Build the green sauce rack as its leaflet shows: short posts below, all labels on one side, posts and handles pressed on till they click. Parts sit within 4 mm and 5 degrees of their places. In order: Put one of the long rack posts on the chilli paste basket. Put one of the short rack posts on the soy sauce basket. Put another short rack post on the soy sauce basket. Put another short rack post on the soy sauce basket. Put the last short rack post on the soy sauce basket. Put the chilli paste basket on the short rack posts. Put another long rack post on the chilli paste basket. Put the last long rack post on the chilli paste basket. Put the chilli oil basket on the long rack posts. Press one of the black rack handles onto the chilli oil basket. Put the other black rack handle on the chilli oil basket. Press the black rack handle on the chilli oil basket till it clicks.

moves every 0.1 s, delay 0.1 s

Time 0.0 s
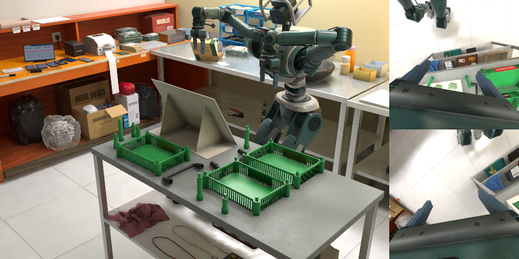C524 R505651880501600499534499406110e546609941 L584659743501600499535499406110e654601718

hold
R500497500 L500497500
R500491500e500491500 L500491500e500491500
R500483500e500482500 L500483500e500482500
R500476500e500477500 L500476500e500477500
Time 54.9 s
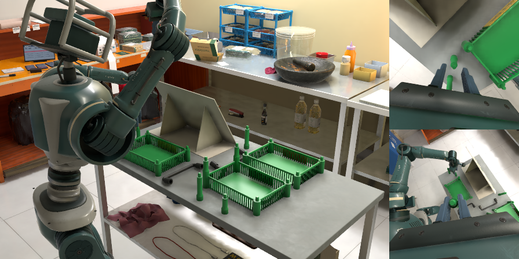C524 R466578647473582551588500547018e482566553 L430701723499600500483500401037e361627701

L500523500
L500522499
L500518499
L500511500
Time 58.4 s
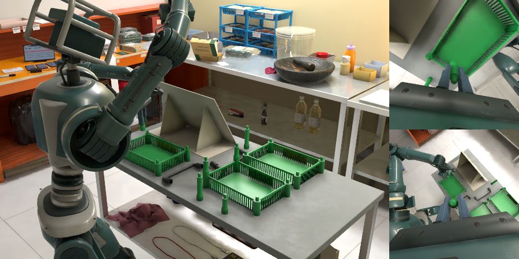C524 R486578625484582556596500527018e482566532 L451684686499600501463501407018e374622696

B503486445
B503489459
B502494476
B502497489
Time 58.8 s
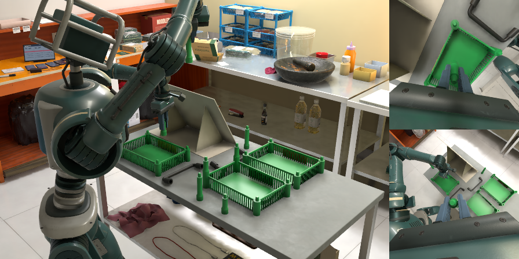C524 R494578612490581557599500517018e480566517 L466684677499600502453501412018e394622695

B505494486
B512488470
B519481452
B524475440
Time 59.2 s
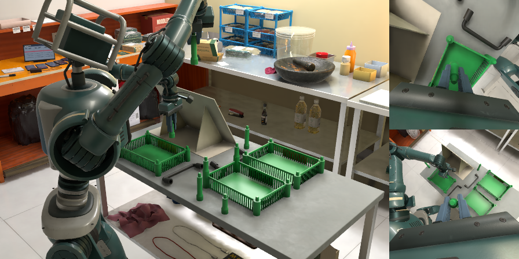C524 R503578601495582557600499509018e481566508 L480684668500600501446501416018e410622692

B526472434
B526472434
B524475439
B520479449
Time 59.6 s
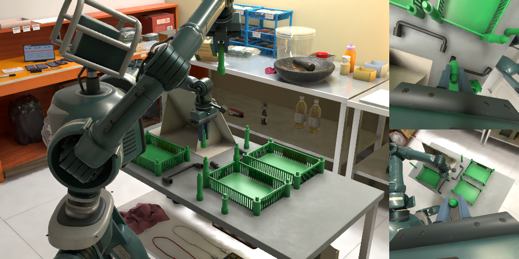C524 R524578568507582557599500488018e482566484 L516684638500600501430501429018e448622678

B514485463
B507492481
hold
hold
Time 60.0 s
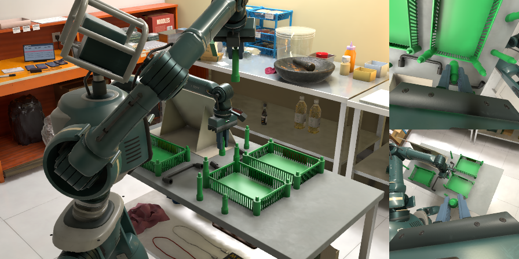C524 R527578559510582557599500483018e481566475 L523684630500600502426501433018e461622671

hold
hold
hold
hold
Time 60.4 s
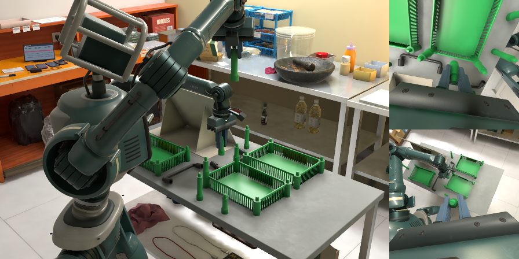C524 R527578560510582557599500483018e481566476 L522684631500600501426501432018e460622672

hold
L511500494500499500500
L524500486
L536500480500498500500
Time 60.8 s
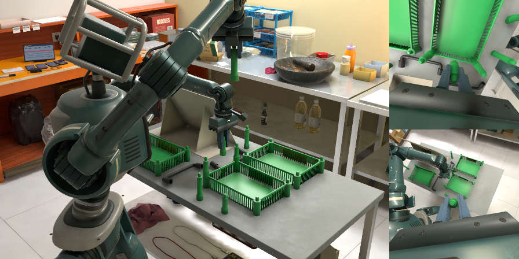C524 R527578560510582557599500483018e481566476 L529684627500600501427501432018e466623670

L544500476500497500500
L547500475500497500500
L547500474499497500500
L547500474499497499500
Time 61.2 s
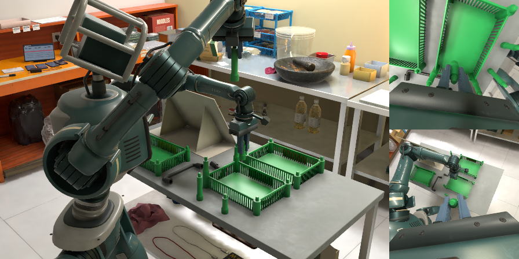C524 R527578560510582557599500483018e481566476 L549684616499600500430499428018e487626661

L547499474500497499500e542501469
L547499474500497499500e541499465
L547500474500498499500
L545506476500498499500
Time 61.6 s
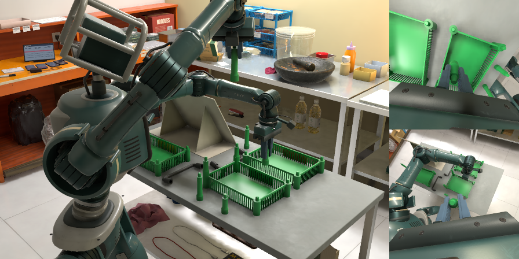C524 R527578560510582557599500483018e481565476 L566684607499600500433500426018e504627647

L541511478500497499500
L530514484
L519513491500499499500
L510510496500499499500
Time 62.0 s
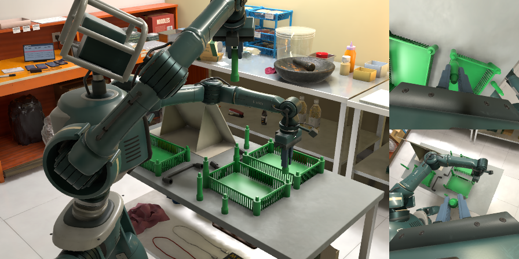C524 R527578560510582557599500483018e481565476 L580689599499600501435500424018e513629633

L506506498
L503503499
hold
hold
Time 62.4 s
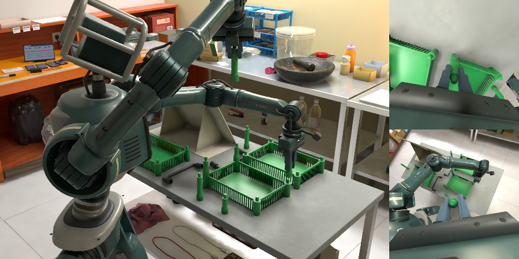C524 R527578560510582557599500483018e481565476 L581691599500600500436500424018e514630632

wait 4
L499502501
L498504502
L498506501
L499506501
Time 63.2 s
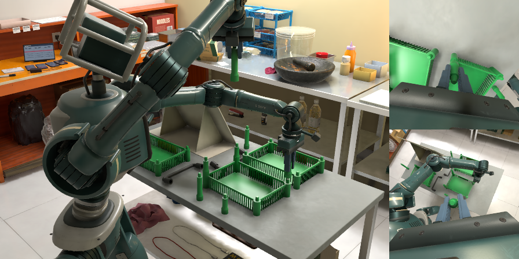C524 R527578560510582557599500483018e481565476 L581692599500600500435500424018e514631632

L499506500
L499506500
L500506500
L500505500
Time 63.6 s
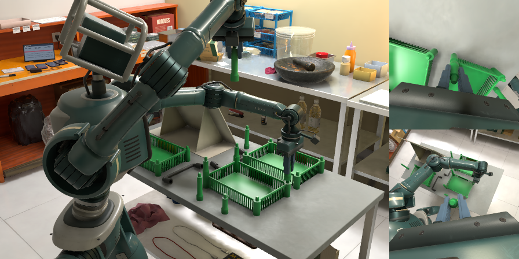C524 R527578560510582557599500483018e481565476 L580695599500600500435500424018e514632632

L500506500
L500506500
L500506500
L500505500
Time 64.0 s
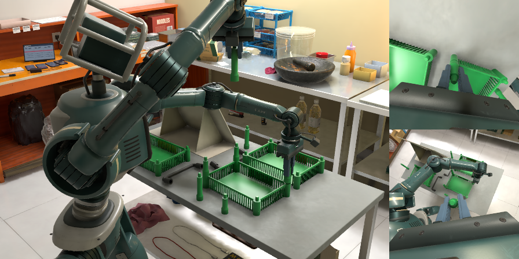C524 R527578560510582557599500483018e481565476 L580697599500600500436500424018e514633632

L500506500
L500507500
L500510500
L500512500
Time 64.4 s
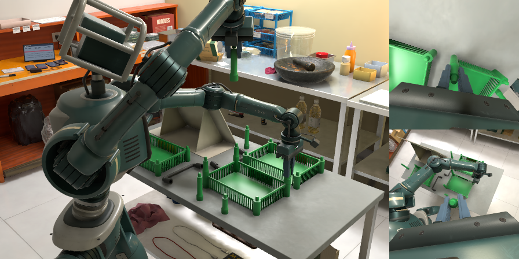C524 R526578560510582557599500483018e481565476 L580698599500600501436501424018e514633632

L500514500
L499515500
L500501501
hold
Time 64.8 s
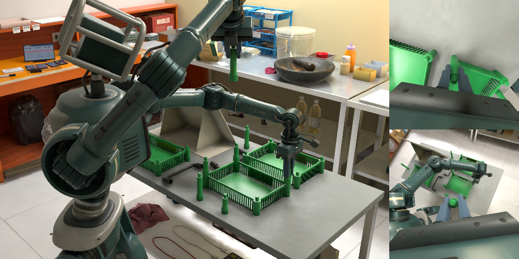C524 R527578560510582557599500483018e481565476 L581698599500600501436500424018e514633632

hold
hold
hold
hold
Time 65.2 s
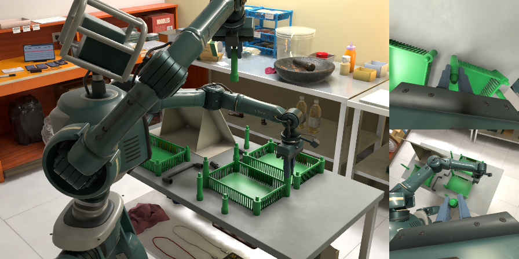C524 R527578560510582557599500483018e481565476 L581698599500600501436500424018e514633632

L499501500500500500519
hold
L499501500500500501500
L500500500
hold
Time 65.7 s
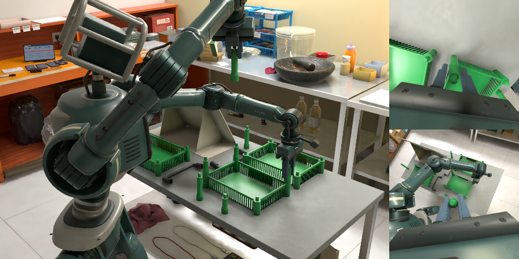C524 R527578560510582557599500483018e481565476 L580698600499600501436500424037e514633632

hold
L500493500
L500480500
L495468498
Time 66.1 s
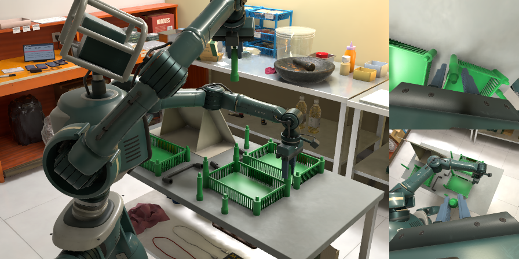C524 R527578560510582557599500483018e481565476 L580696599499600501435500424037e514632632

L484461493
L471464487
L460474483
L452485480
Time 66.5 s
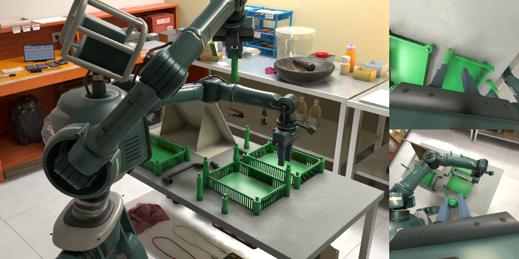C524 R527578560510582557599500483018e481566476 L572681596500600501436501424037e510626640

L448493477
L447498476
L446500476
L448505477
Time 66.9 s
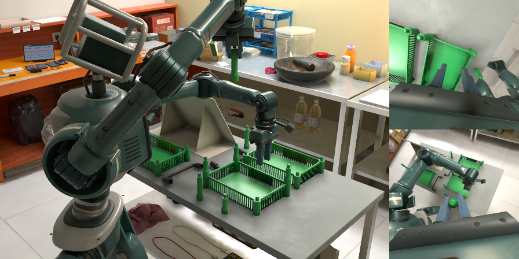C524 R527578560510582557599500483018e481565476 L550678586501600501436501424037e505626646

L450513478
L455524480e498508502
L462536483e500513498
L471538487e501515496
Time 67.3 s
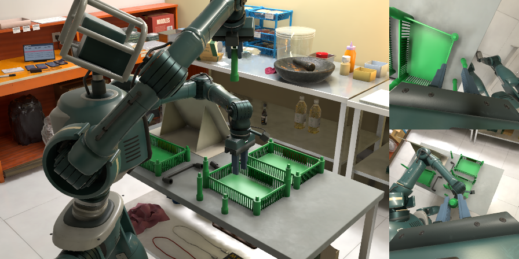C524 R527578560510582557599500483018e481565476 L529687576501600501436501423037e504630647

L480531491499500501500
L488520494
L493512496
L496506498
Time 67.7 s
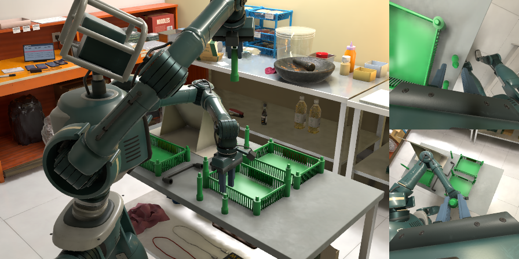C524 R527578560510582557599500483018e481565476 L523697573500600500436500423037e504634646

L498503499
L500501500
hold
hold
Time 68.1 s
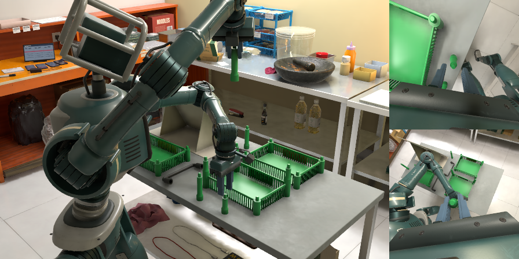C524 R527578560510582557599500483018e481565476 L522698573500600500436500424037e504635645

L500508501
L500516501501499500500
L500521501
L500522500
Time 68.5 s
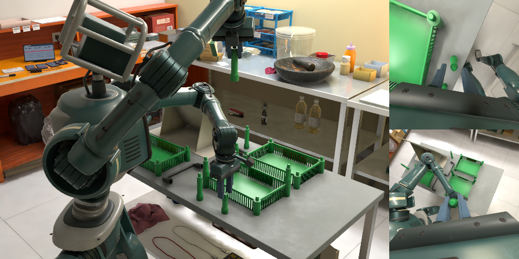C524 R527578560510582557599500483018e481565476 L522703573500600501436500423037e504637645

L500521500
L500518500
L501510500
hold
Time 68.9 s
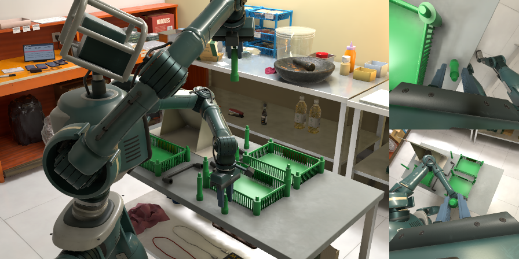C524 R527578560510582557599500483018e481565476 L522711573500600501436501423037e504640644

hold
L500499500500500500463
hold
hold
